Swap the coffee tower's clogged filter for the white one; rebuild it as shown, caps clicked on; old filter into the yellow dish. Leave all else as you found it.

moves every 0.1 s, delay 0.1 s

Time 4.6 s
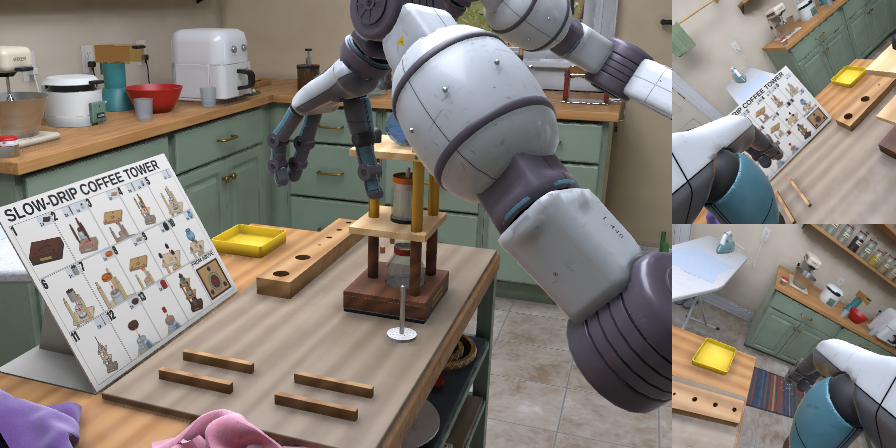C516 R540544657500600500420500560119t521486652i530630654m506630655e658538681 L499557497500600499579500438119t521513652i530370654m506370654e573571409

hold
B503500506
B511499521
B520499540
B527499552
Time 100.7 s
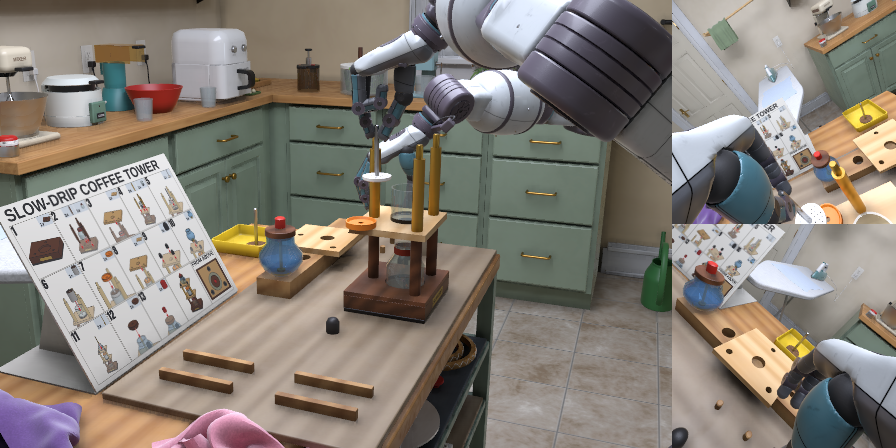C516 R533605643498600501400498509061t521517653i533600655m509597654e659565704 L522552564492600502596508474000t521452653i524429655m509445579e563508441

R533503494499496498500 L528507524500496500500
R522501496499497498500 L519505516500497500500
R511500498 L509502508
L502502502500500499500
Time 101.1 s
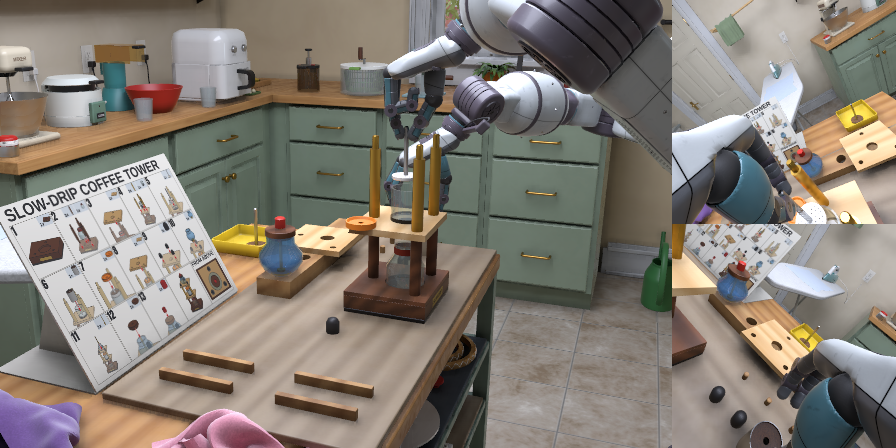C516 R546606641500600500400500503060t521518653i533598655m509598654e666566707 L533555573491600502598509480000t521452653i524429655m509445579e563502450

hold
hold
L501505499502500501500
R500500500 L502510498504500502500
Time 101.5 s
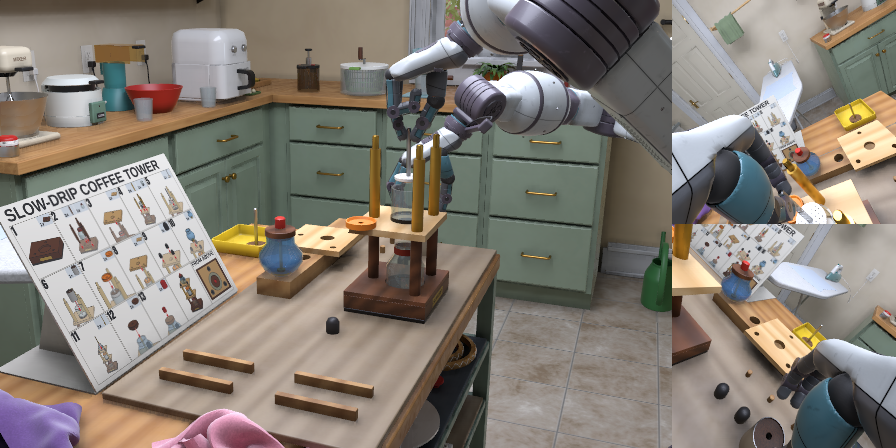C516 R546606641501600500400501503060t521518653i533598655m509598654e666566707 L533555573492600502598509480000t521452653i524429655m509445579e563503449

L501512498
L499512499
L499516500
L500521501
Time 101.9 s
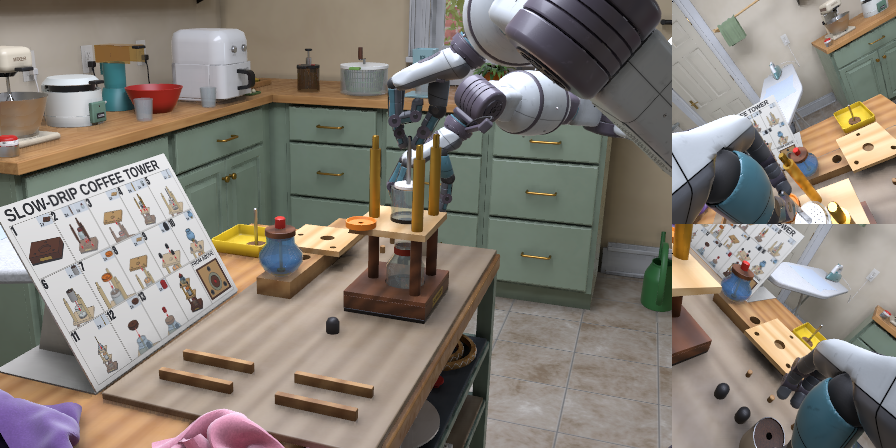C516 R546606641501600500400501503060t521518653i533598655m509598654e666566707 L533560572490599505597511480000t521452653i524429655m509445579e562505448

L500524500
L500525500t502492498m500500499e491510501
L500520500
L500515500
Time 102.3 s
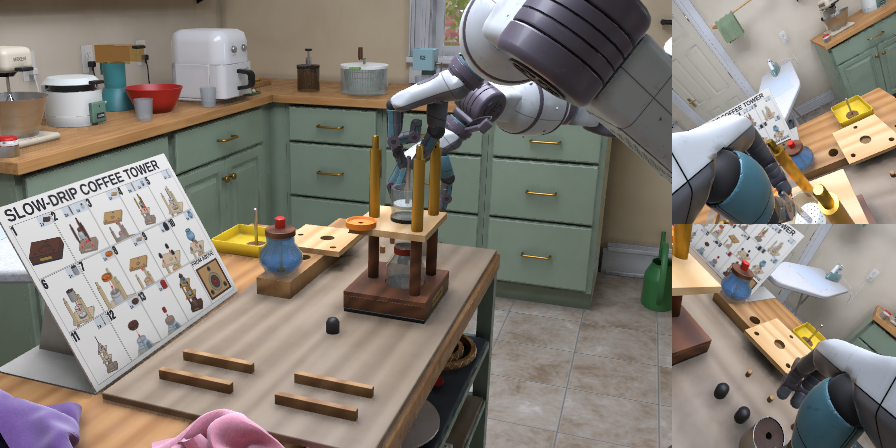C516 R546606641501600500400501503060t521518653i533598655m509598654e666565707 L533570573490599505597511480000t521452653i524429655m509445579e559508448

L500508500
hold
hold
hold
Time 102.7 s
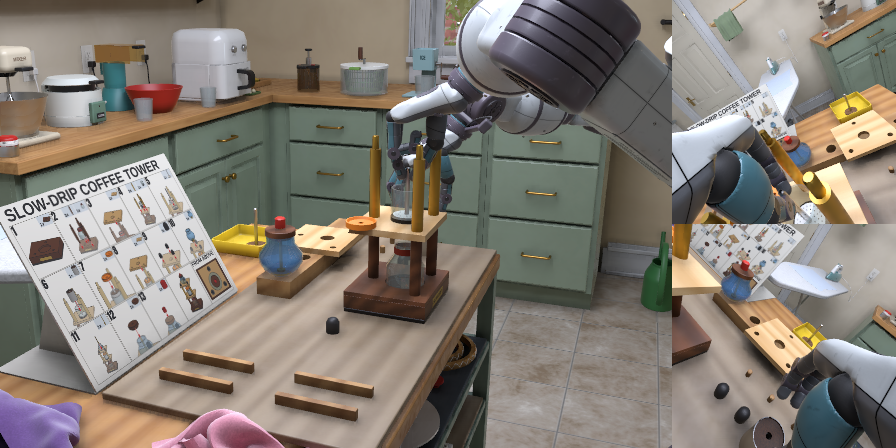C516 R546606641501600500400501503060t521518653i533598655m509598654e666565707 L533573573490599505597511480000t521452653i524429655m509445578e559509448

R501506500 L500500500t502495498i501505498
R502512501 Lt500498499i500502499
R503519501 Lt500501500i500499500
R502521501500500501500 L500498501
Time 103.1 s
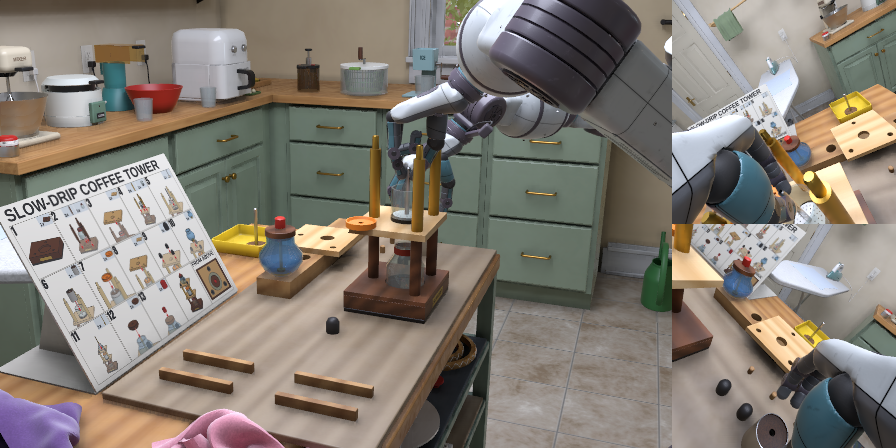C516 R547609641501600500400501503060t521518653i533598655m509598654e667567707 L533573572490599505597511480000t521453653i524428654m509445578e559509448

R502520500 L500491500t500501500i500499500
R501514500 L500483500t500501500i500499500
R500507500 L501472500t500503500i499497500
L501465499t500508500i499493500m500501503
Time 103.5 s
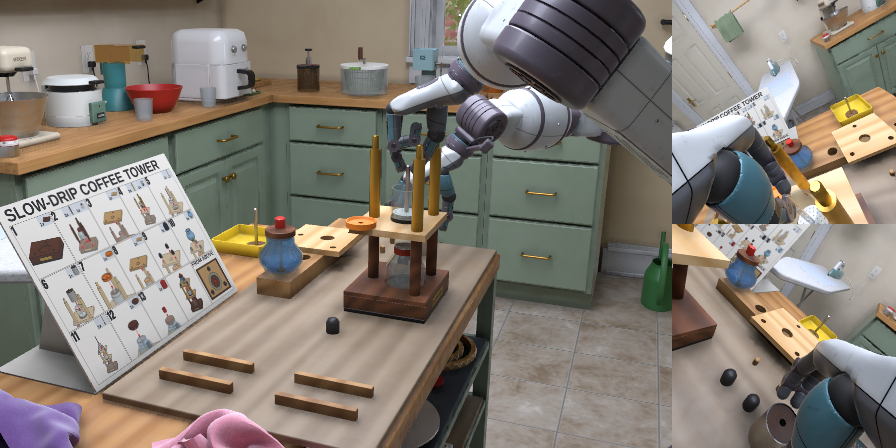C516 R547617641500600500400500503060t521518653i533598655m509598654e668571707 L533566573490599505597511480000t521455653i524427655m509445578e561506448

R500500500 L501462499t500509500i499493500m500500505e508491498
L500463500m500503507
L499471500m500501508
L500478500m500500506
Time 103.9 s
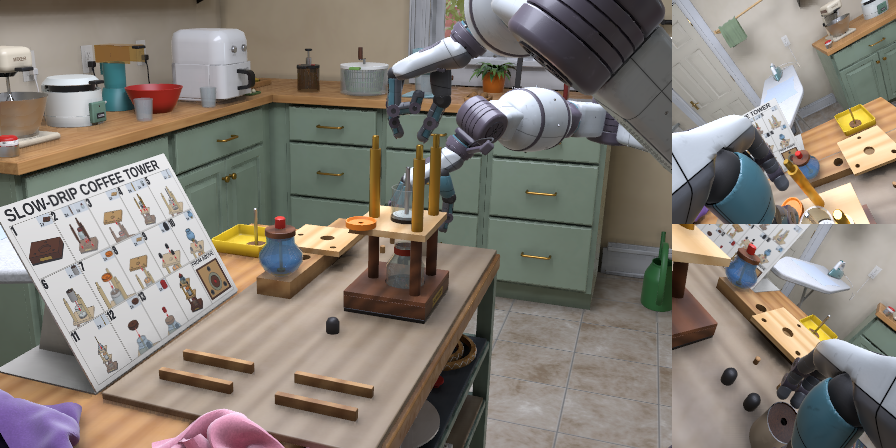C516 R547617641500600500400500503060t521518653i533598655m509598654e668571707 L533553573490599505597511480009t521463653i523420655m509447584e563503447

L500489500m500499505
L500496500m500499504
hold
Lm500499502
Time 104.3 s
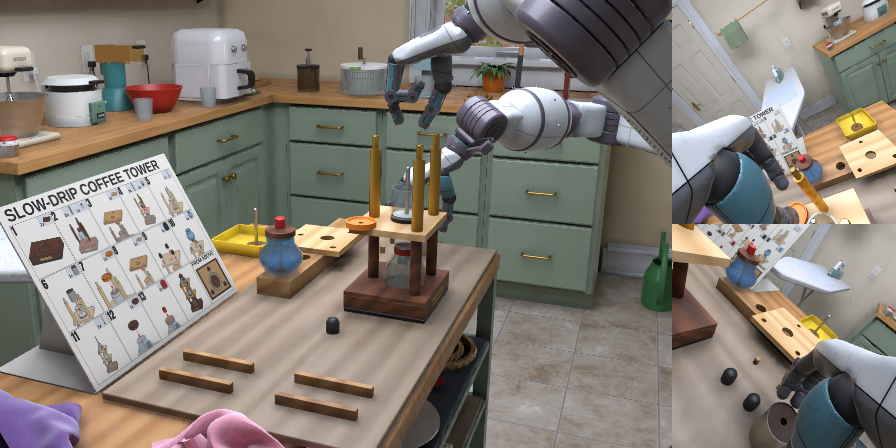C516 R547617641500600500400500503060t521518653i533598655m509598654e668571707 L533549573490599505597511480010t521464653i523419655m509446591e565501448

Rt500502500i500498500m500498500
Rt500505500i500495500m500495500 Lm500500501
hold
Rt500504500i500495500m500495500
Rt500504500i500495500m500495500
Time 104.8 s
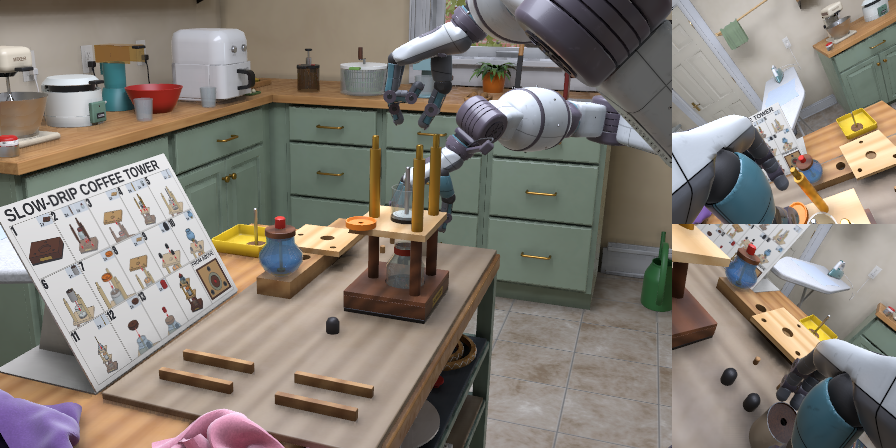C516 R547617641500600500400500503051t521522653i533594655m509593654e668571707 L533549573490599505597511480010t521464653i523419655m509446593e565501448

Rt500504500i500495500m500495500
Rt500504500i500495500m500495500
Rt500504500i500495500m500495500
Ri500499500m500499500
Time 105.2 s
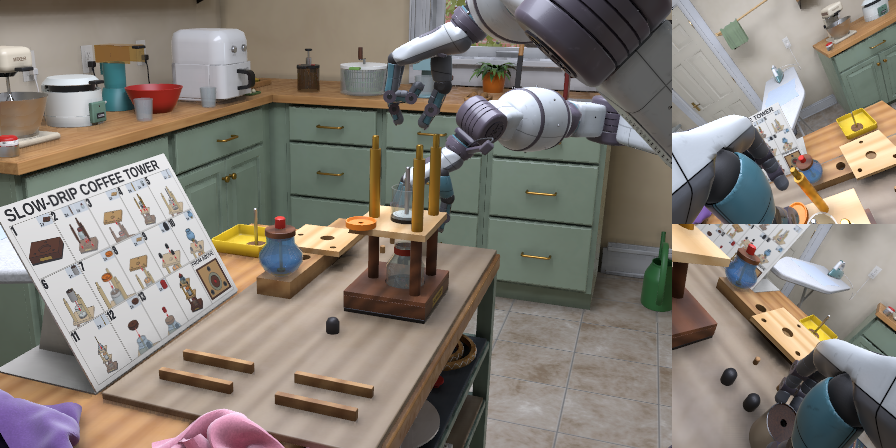C516 R547617641500600500400500503044t521525653i534589655m509589655e668571707 L533549573490599505597511480010t521464653i523419655m509446593e565501448

Rt500509498i500497499m500497498
Rt501514497i499495499m500495498
hold
Rt501514497i499492498m500492498
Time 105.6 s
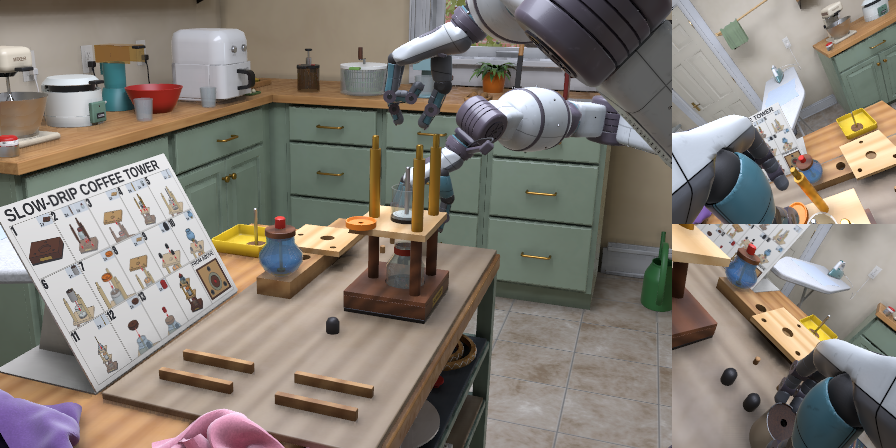C516 R547617641500600500400500503041t522527653i534588655m509588654e668571707 L533549573490599505597511480010t521464653i523419655m509446593e565501448

hold
hold
R500491500i499493499e500492500 L493500497500503500500t500505500i499496500
R500482500 L485500493500506500500t500508500i499493500
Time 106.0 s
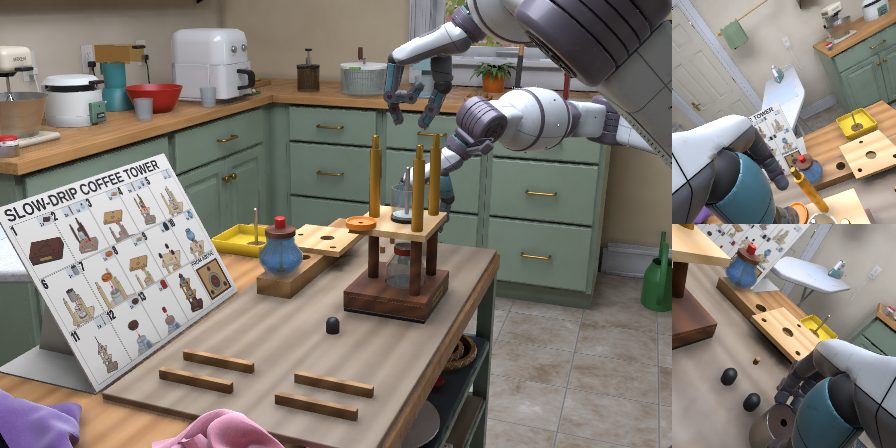C516 R547617641500600500400500503040t522527653i534588654m509588654e668571707 L533549573490599505597511480010t521464653i523419655m509446593e565501448

R499473498 L473502486499510499500t501511500i499490500
R497468495 L466505482499514499500t501511500i499489500
R493462489500498500500 L463509482498516498500t500512500i499489500e492533476
R489458482500497499500 L464513483498517499500t500511500i499489500
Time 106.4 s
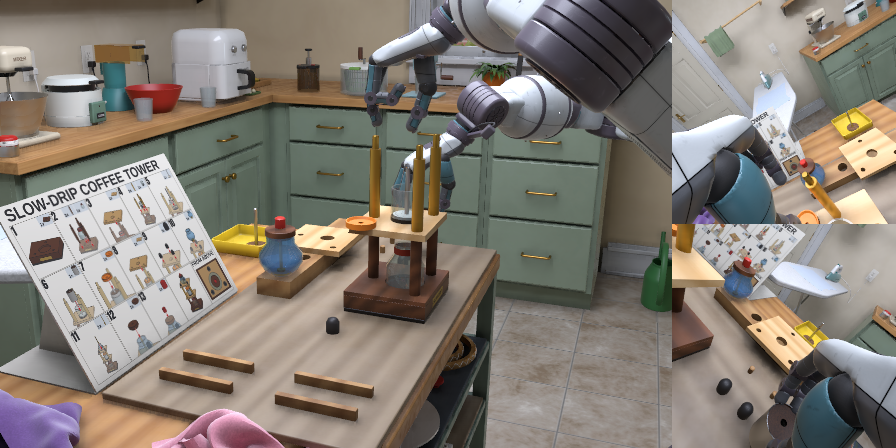C516 R547607640499600500400499503040t522527653i534588655m509588654e667566707 L524549568492600505594509466026t522474653i522410655m509446593e563509441

R487455477500496500500e475475490 L467519485499517499500
R486453477500496500500e475473489 L470524486499517499500
R487452476500496500500e474473487 L475529487499517498500
R487453476500496500500 L478534489498517498500
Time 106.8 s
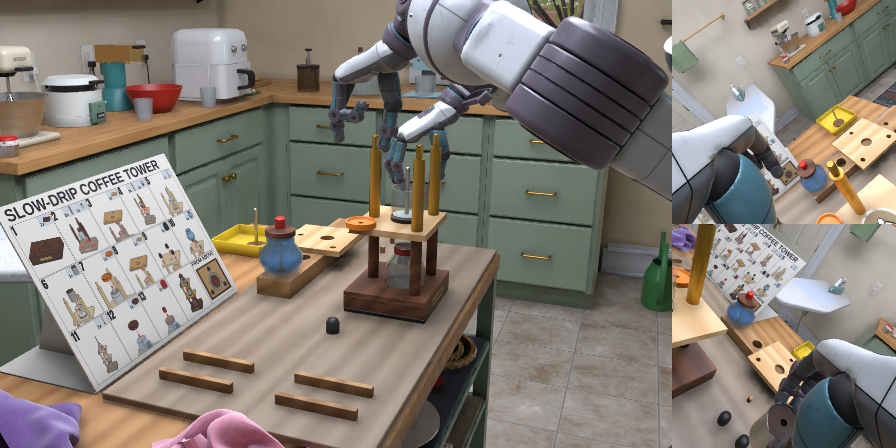C516 R542589632500600500400500498040t522527653i534588655m509588654e658557703 L510557562495600504583506444042t521485653i521399655m509446593e561521433

R486452476500496500500 L481539492498517499500
R486454477500496500500 L484543493499517499500
R486453476500496500500e475475482 L487543494499517499500
R487455474500496500500e476472480 L488540494499515499500
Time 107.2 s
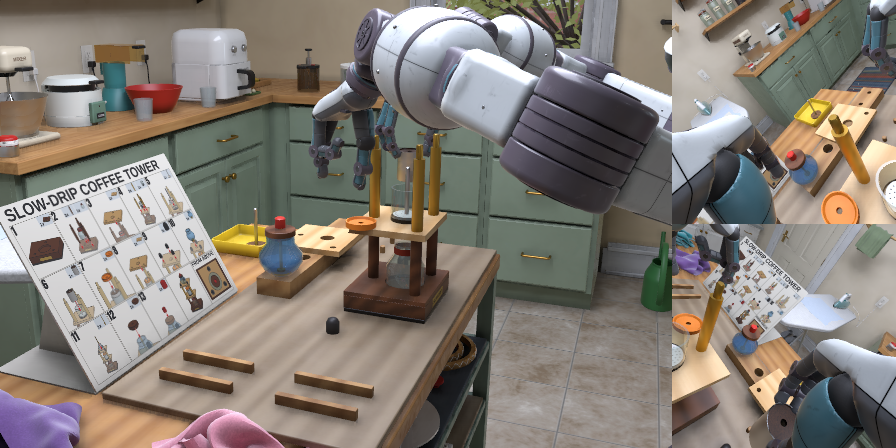C516 R536569622500600500400500492040t522527653i534588655m509588654e647547697 L502572558498600501566502425042t522485653i521399655m509446593e558532429

R489457469500495500500e475473478 L491530496499511499500
R491463463500495501500e475476477 L495520498500507499500
R493473457500495501500e474480476 L498509499500504499500
R496482451500495500500e474482475
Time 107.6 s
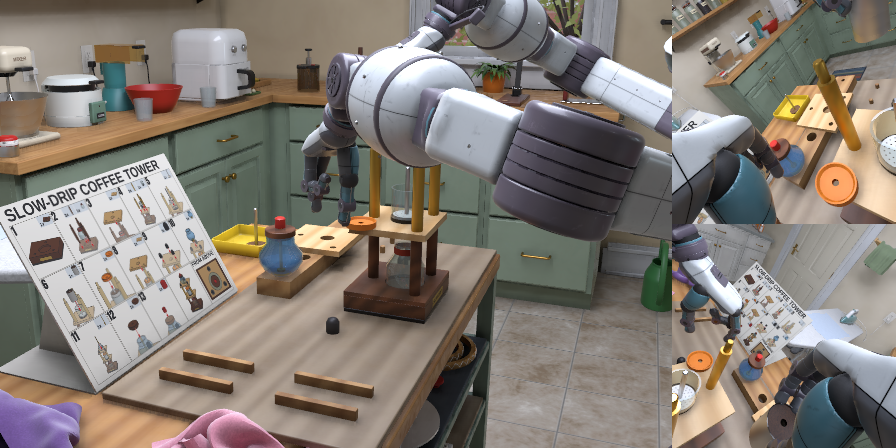C516 R531552609500600500401500485040t522527653i534588655m509588654e636536688 L498585556500600500553500415042t522485653i521399655m509446593e556538428

R500492448500495500500
R502500447500495501500 L500500500
R504507450500496501500
R504509455500497500500
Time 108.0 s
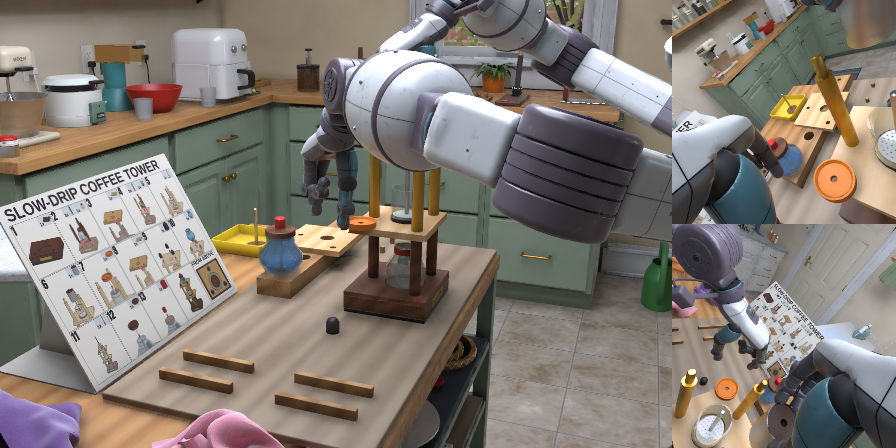C516 R531547588500600500402500478040t522527653i534588655m509588654e626531678 L498586556501600500551500414042t522485653i521399655m509446593e556538428

R503508466500497500500e486496485
R502505477e492497491
R501502489e497498496
R501500497
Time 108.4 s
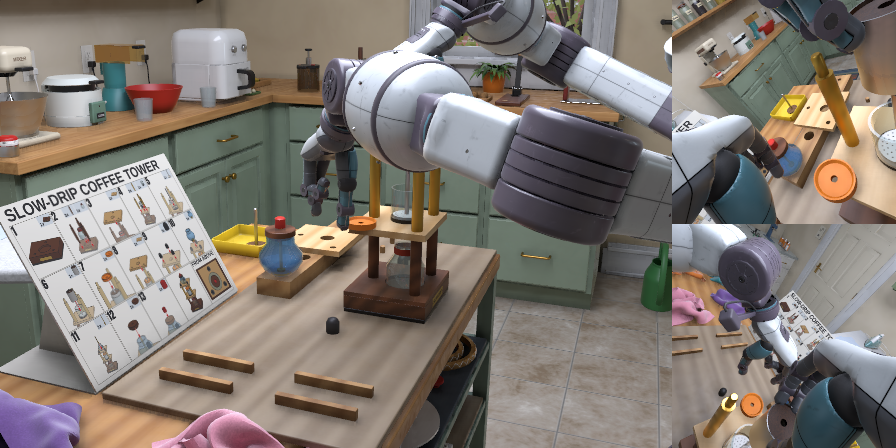C516 R532550572500600501403500474040t522527653i534588655m509588654e619529671 L498586556501600500552500414042t522485653i521399655m509446593e556538428

hold
hold
R499504502499500499500
R498508503498500498500
